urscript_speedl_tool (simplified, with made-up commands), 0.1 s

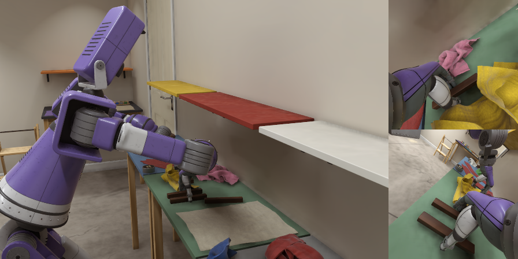R -45 588 1441, 0 100 1, -32 -1 95, 92, tips 15 -7 124, 21 100 125, 4 101 125, -12 101 122. L -50 588 1676, 0 100 0, -94 0 -35, 30, tips 15 -25 124, 21 -69 125, 4 -69 125, -13 -70 121. Base. Camera 605, 0 22 98, 100 2 0

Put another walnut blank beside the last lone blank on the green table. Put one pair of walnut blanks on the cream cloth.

right: speedl(in_tool([0.000, 0.000, 0.000, 0.00, 0.00, 0.00]), a=5)
right: rq_move(71)
right: set_thumb([0.000, 0.033, 0.001])
right: set_index([0.000, -0.039, 0.001])
right: set_middle([0.000, -0.037, 0.000])
right: set_ring([0.000, -0.037, 0.000])
left: speedl(in_tool([0.000, 0.000, 0.000, 0.00, 0.00, 0.00]), a=5)
left: rq_move(205)
left: set_thumb([0.000, 0.000, 0.000])
left: set_index([0.000, 0.000, 0.000])
left: set_middle([0.000, 0.000, 0.000])
left: set_ring([0.000, 0.000, 0.000])
set_base([0.000, 0.000, 0.00])
